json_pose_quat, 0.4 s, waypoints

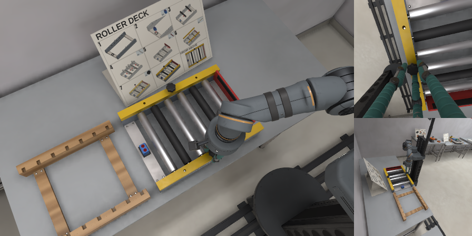R 370 440 941, 0 0 -100, 85 53 0, 34. Base. Camera 240 696 1783, 32 -23 -92, -49 -87 5
{"arm": {"position": [0.370, 0.440, 0.941], "rotation": [0.001, -0.485, -0.875, 0.000], "gripper": 0.034}, "base": [0.000, 0.000, 0.000]}

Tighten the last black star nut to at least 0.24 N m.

{"arm": {"position": [0.370, 0.440, 0.942], "rotation": [0.001, -0.811, -0.586, 0.000], "gripper": 0.000}, "base": [0.000, 0.001, 0.000]}
